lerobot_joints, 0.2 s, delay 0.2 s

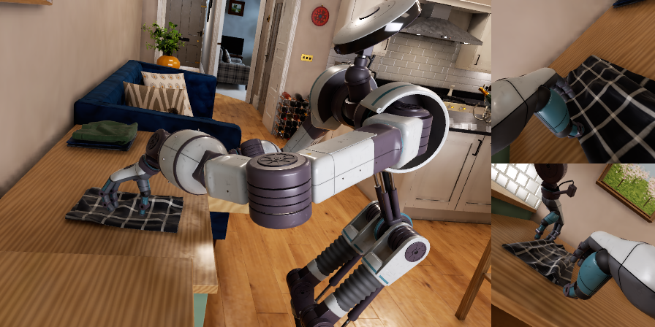R joints 31 40 -35 140 -15 -67 52, 584 -120 891, 53 6 -84, 84 8 54, 59, tips 21 19 153, 30 98 154, 6 98 154. L joints 107 38 -96 102 49 -57 58, 773 33 872, -1 -1 -100, -94 33 1, 70, tips 21 -13 153, 30 -103 154, 6 -103 154. Torso joints 444. Base. Camera 659 1044 1436, -20 -91 -35, -98 16 15
{"right_j1.pos": 30.8, "right_j2.pos": 39.7, "right_j3.pos": -34.9, "right_j4.pos": 140.4, "right_j5.pos": -15.1, "right_j6.pos": -66.8, "right_j7.pos": 51.9, "right_grip.pos": 50, "right_thumb_x.pos": 20.9, "right_thumb_y.pos": 18.5, "right_thumb_z.pos": 153.4, "right_index_x.pos": 29.8, "right_index_y.pos": 98.2, "right_index_z.pos": 154.4, "right_middle_x.pos": 5.7, "right_middle_y.pos": 98.5, "right_middle_z.pos": 154.4, "left_j1.pos": 107.1, "left_j2.pos": 37.7, "left_j3.pos": -95.7, "left_j4.pos": 102.5, "left_j5.pos": 49.3, "left_j6.pos": -57.0, "left_j7.pos": 58.3, "left_grip.pos": 59, "left_thumb_x.pos": 21.1, "left_thumb_y.pos": -13.0, "left_thumb_z.pos": 153.2, "left_index_x.pos": 29.9, "left_index_y.pos": -103.0, "left_index_z.pos": 154.4, "left_middle_x.pos": 5.7, "left_middle_y.pos": -103.4, "left_middle_z.pos": 154.2, "t1.pos": 443.9, "forward.pos": 0.0, "left.pos": 0.0, "turn_left.pos": 0.0}

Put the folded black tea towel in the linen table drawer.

{"right_j1.pos": 29.6, "right_j2.pos": 37.6, "right_j3.pos": -35.8, "right_j4.pos": 140.2, "right_j5.pos": -19.5, "right_j6.pos": -67.5, "right_j7.pos": 52.4, "right_grip.pos": 50, "right_thumb_x.pos": 20.9, "right_thumb_y.pos": 18.3, "right_thumb_z.pos": 153.4, "right_index_x.pos": 29.8, "right_index_y.pos": 98.4, "right_index_z.pos": 154.5, "right_middle_x.pos": 5.7, "right_middle_y.pos": 98.5, "right_middle_z.pos": 154.3, "left_j1.pos": 106.7, "left_j2.pos": 37.5, "left_j3.pos": -95.6, "left_j4.pos": 102.3, "left_j5.pos": 48.5, "left_j6.pos": -57.5, "left_j7.pos": 59.4, "left_grip.pos": 59, "left_thumb_x.pos": 21.2, "left_thumb_y.pos": -12.7, "left_thumb_z.pos": 153.2, "left_index_x.pos": 29.8, "left_index_y.pos": -103.7, "left_index_z.pos": 154.4, "left_middle_x.pos": 5.7, "left_middle_y.pos": -103.6, "left_middle_z.pos": 154.3, "t1.pos": 443.9, "forward.pos": 0.0, "left.pos": -0.1, "turn_left.pos": 0.0}
